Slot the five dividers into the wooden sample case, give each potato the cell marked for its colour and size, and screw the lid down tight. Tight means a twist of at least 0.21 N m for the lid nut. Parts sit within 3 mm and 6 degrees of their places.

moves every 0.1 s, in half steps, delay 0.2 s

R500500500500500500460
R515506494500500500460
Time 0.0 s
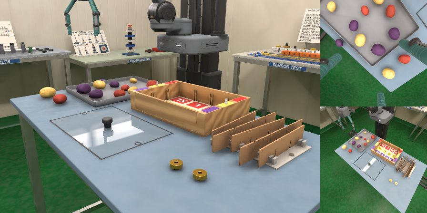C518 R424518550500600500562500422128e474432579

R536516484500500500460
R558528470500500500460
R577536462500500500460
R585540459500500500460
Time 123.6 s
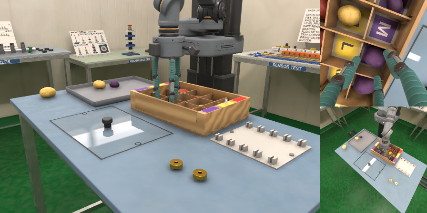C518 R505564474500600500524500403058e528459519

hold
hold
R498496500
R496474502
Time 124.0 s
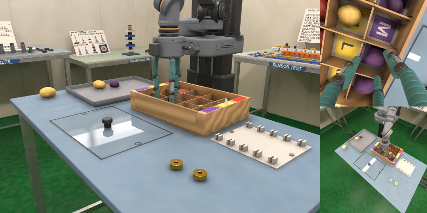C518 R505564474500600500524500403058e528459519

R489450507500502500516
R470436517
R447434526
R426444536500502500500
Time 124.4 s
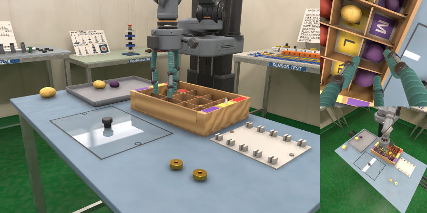C518 R503557475499600500523500403062e528455521

R415458541500502502500
R411472545
R406482546500502502500
R404490546e449502523
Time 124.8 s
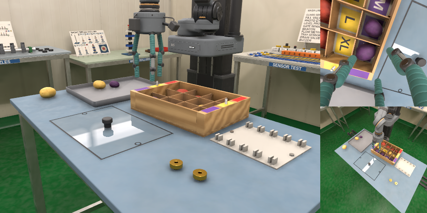C518 R487545483498600499522499403074e521449527

R404494546498502502500
R406498546
R404500546500502502500
R404504546500502502500
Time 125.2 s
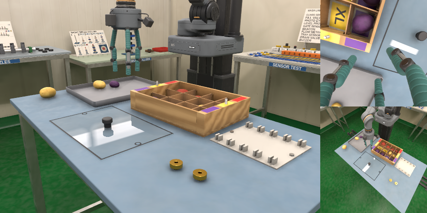C518 R467543493498600498521498402074e510448533

R404506546500502502500
R406508546498502502500
R407510544498502502500
R404512546498504502500
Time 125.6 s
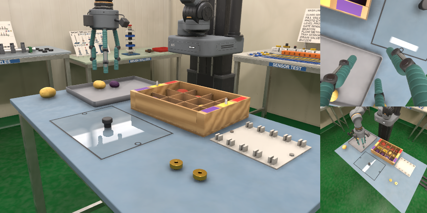C518 R447544503497600498520498402074e496450537

R404512546
R404514546498502504500
R407516544e435534523
R407518544498502504500e435538525
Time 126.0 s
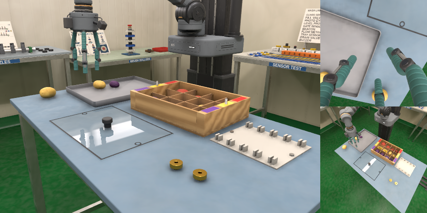C518 R426547514497600497518497402074e481454542

R407518544e431540527
R406520546498502504500
R407522544
R411524543498502502500
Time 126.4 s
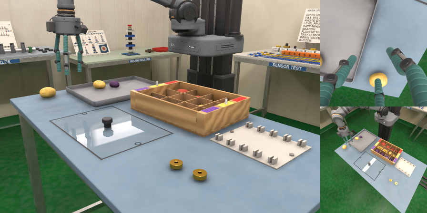C518 R406550523495600496517497402074e466462547

R415526539498502502500
R434524531498502504500
R456518519
R479508506
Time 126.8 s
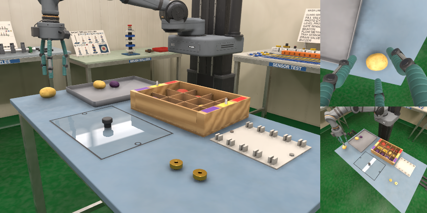C518 R388556533494600495516496401074e449473554

hold
hold
hold
R496522496
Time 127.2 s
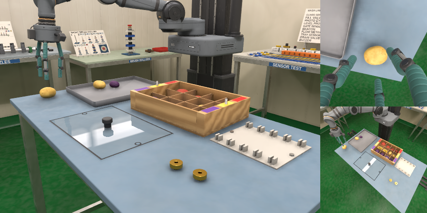C518 R384558535493600495516496401074e445477557

R493544493
R491554493
R490550495
R496544496
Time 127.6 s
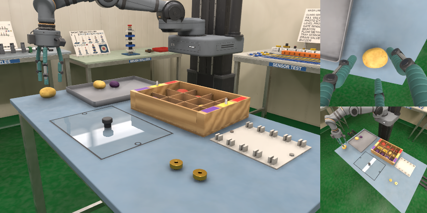C518 R383564534493600495516496401074e444480557

R496534496
R498520498
hold
hold
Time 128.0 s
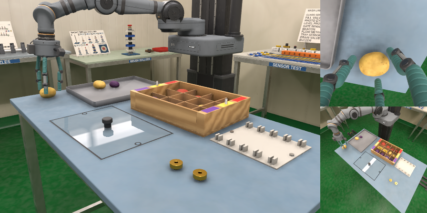C518 R383572533493600495515496401074e442487556

R500498500500500500460
R500500500500500500460
R498502500500500500460
R500500500500500500460
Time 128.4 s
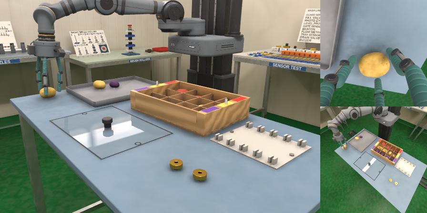C518 R382573533493600495516496401069e442487556

R500500500500500500460
R500500500500500500490
R500500500500500500490
R500500500500500500490
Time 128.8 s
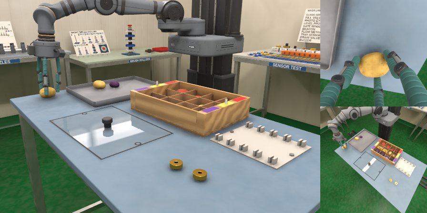C518 R382573533493600495516496401058e442487556

hold
hold
R512482499
R529462495500498500500
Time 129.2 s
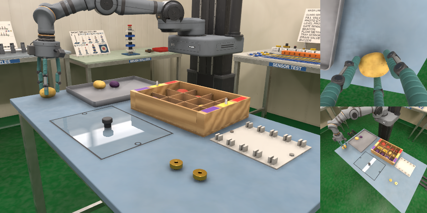C518 R382573533493600495516496401058e442487556

R558450486500494500500e553444478
R582452483502490498500e569438473
R595458478504488498500e575432472
R599462477506488497500
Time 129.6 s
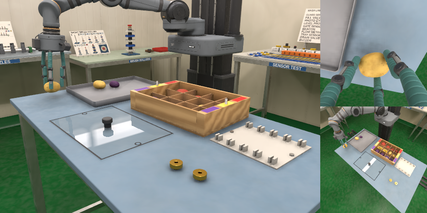C518 R391565531493600493518495402058e449479554

R601466479504488496500
R603470477504488496500
R603472477504488496500
R603472475504488496500
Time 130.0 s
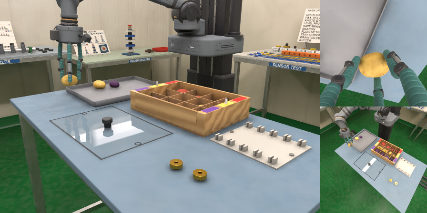C518 R411557526494600495527497404058e466465549

R601474475504488496500
R603476475504488496500
R603480475502488496500
R603482475502486496500
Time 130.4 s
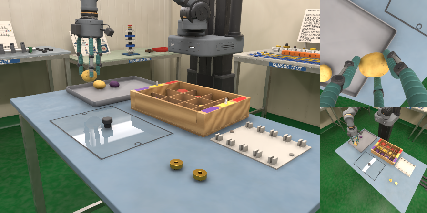C518 R433552520495600496536498407058e484454546

R605482475502486496500
R604484473504488498500
R604488473504488498500
R604492473502486496500
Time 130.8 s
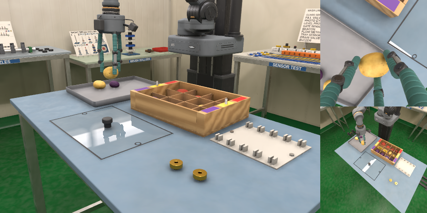C518 R455548515496600497544499410058e500446544

R603494475502486496500e571488498
R605498475502488496500
R605504475502488496500
R602512473502488498500
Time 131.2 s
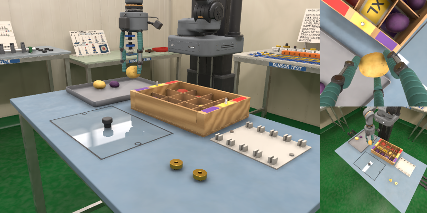C518 R477546509498600498553500415058e516442543

R595526474502488498500
R589540477500488498500
R564554485500492498500
R535560492500496498500
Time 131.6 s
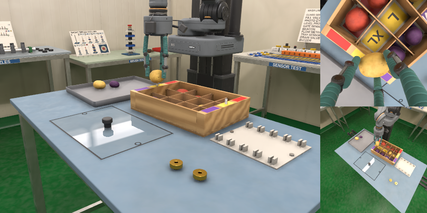C518 R499550503499600500560501420058e529441541

R513552495
R502540498498500500515
R500522502498500500506
hold
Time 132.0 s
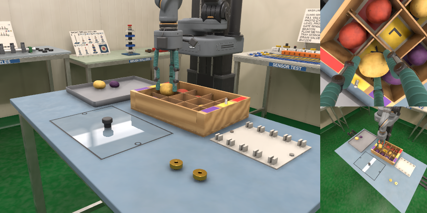C518 R506562501500600500563500422058e531446536

R500500500
hold
hold
hold
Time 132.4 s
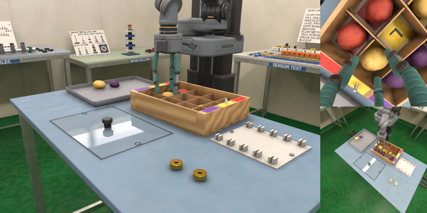C518 R506564501500600500563500422064e530447535

hold
hold
hold
R491478507
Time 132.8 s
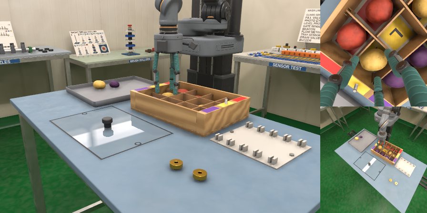C518 R506564501500600500563500422064e530447535

R480456516
R456450535
R434458553502500500503
R421472564e464484536
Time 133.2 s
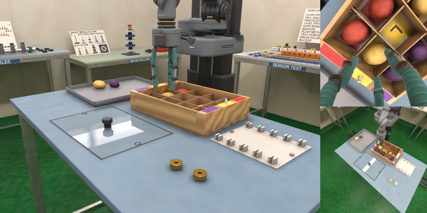C518 R503558503500600499563500422064e530444537

R414482567e460494536
R414488567
R416494569
R414498569
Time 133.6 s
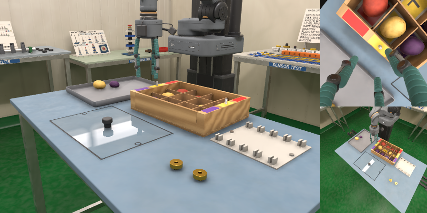C518 R486552517500600500563500422067e523441546

R414500569
R414502569
R414504569
R414506567
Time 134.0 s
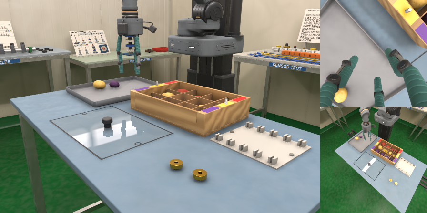C518 R468551533500600500563500422067e511440552

R414508567
R414510569
R414510569
R416514567e438528531
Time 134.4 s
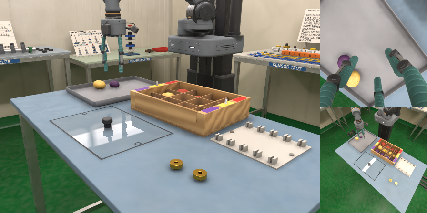C518 R449553548500600500563500422067e497443558

R421516562
R440518548
R460516532
R480510514
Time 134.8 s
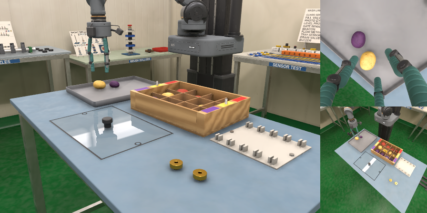C518 R432556562501600500563500422067e483448565

hold
hold
hold
R498522500
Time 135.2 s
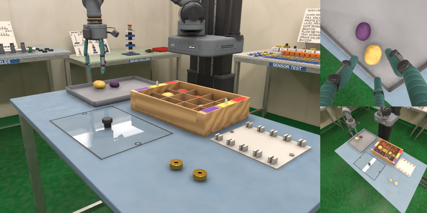C518 R429558565500600500563500422067e478451567

R498542500
R498550498
R498548498
R498542500
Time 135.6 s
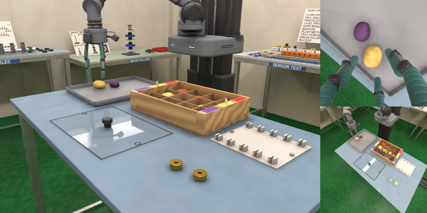C518 R428564564500600500563500422067e476453567

R500534502
R500518500
R500506500
hold
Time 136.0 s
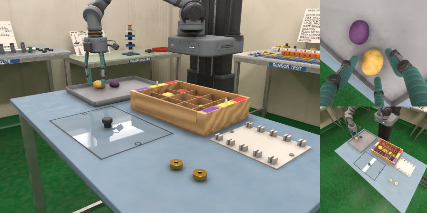C518 R428572564500600500563500422067e473458566

R500500500500500500460
R500500500500500500460
R500500500500500500460
R500500500500500500460
R500500500500500500460
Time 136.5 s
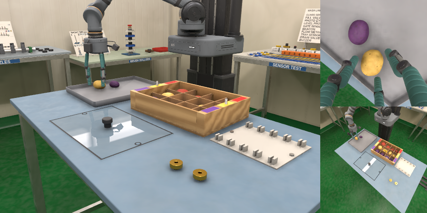C518 R428572564500600500563500422063e473459566

R500500500500500500490
R500500500500500500490
R500500500500500500490
hold
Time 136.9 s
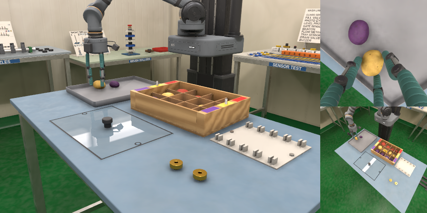C518 R428572564500600500563500422051e473459566

hold
hold
hold
R511482491
R526462479
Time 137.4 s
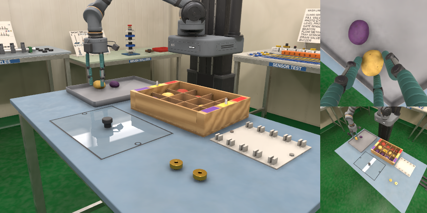C518 R428572564500600500563500422050e473459566

R549452459
R567452443500500500500
R573458436
R575464436e574470470
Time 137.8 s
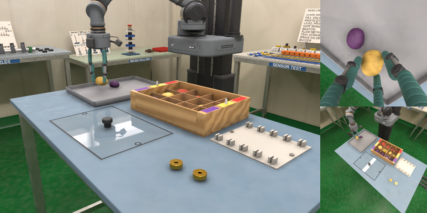C518 R434566560500600500563500422050e479453564

R578468434
R580470434
R580474432
R578476432
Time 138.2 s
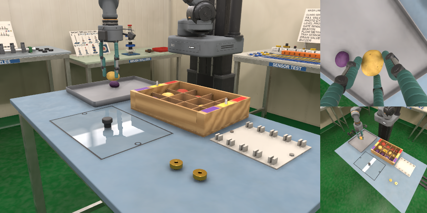C518 R450557545499600500563501422050e495446557

R578478432
R578480432
R580482432
R582482432
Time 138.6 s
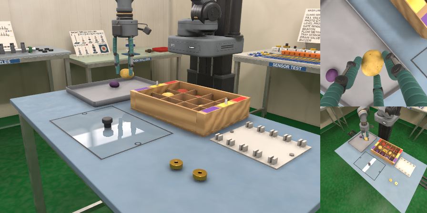C518 R466552531499600500563501422050e509441551

R580484432
R580488432
R580492430498500498500e549508475
R580496430
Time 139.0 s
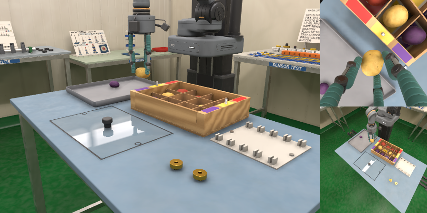C518 R483548516499600500563501422050e521439546

R582502432
R580508432
R578518430
R573530436
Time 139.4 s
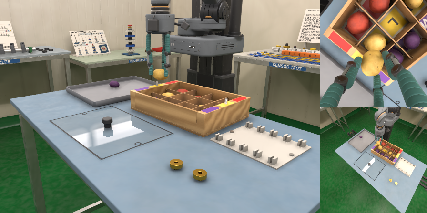C518 R501548501500600500562501422050e531441540

R560548448
R540560464
R520556482
R507542495498500500515
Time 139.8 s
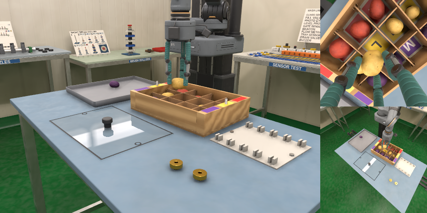C518 R516554487499600501562501422051e538447531

R498522500498500500506
R498508500
hold
hold
